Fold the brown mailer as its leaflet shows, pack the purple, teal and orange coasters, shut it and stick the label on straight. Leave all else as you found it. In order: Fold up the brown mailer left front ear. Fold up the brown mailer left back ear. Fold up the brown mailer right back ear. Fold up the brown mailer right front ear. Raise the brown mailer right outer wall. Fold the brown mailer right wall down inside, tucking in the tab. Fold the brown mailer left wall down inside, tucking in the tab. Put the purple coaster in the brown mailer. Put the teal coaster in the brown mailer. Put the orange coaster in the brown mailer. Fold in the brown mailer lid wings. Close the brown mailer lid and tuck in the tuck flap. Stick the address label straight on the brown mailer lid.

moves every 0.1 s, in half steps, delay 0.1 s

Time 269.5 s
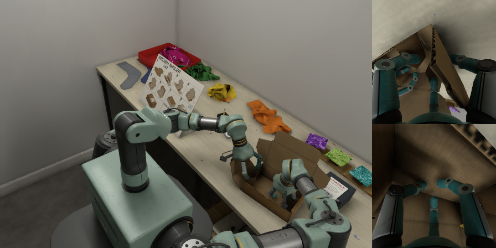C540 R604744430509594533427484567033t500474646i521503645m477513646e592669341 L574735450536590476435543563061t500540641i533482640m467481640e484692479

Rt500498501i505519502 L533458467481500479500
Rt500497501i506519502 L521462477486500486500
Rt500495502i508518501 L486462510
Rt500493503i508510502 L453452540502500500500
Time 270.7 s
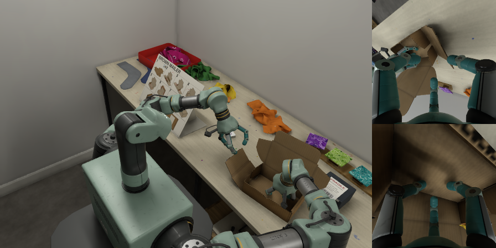C540 R604743430509594533427483566043t500473646i525524647m477513646e593669341 L557714465544584468440554559060t500538640i533481640m467481640e465684490

Rt500502499 L457524537488500488500
Rt500501500 L484510511
Rt500500501
hold
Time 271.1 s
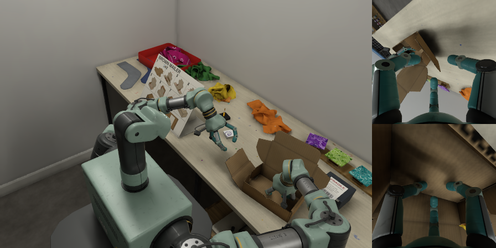C540 R603744430508594533427482566041t500475645i524524647m477513646e593669340 L550718472550578462444562555061t500538640i533481640m467481640e451690491

hold
Rt500495502
Rt500493503
Rt500490503 L500502496
Rt500489504
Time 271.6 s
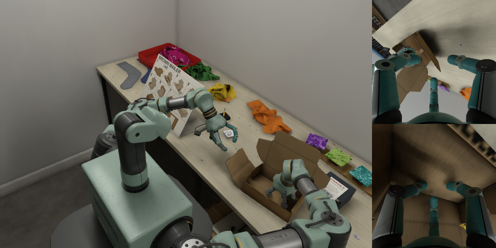C540 R603744430508594533427482566041t500476646i525524647m477513646e593669340 L550718472550578463444562555061t500538640i533481640m467481640e451690491

Rt500487504
Rt500487504
hold
hold
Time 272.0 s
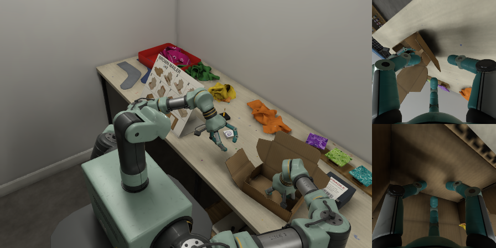C540 R603743430508594533427483566041t500474646i525522647m477513646e593669341 L550718472550578463444562555061t500538640i533481640m467481640e451690491

L504532498496500496500
L506562498494500494500
L508590498490502492500
L512586494490502490500
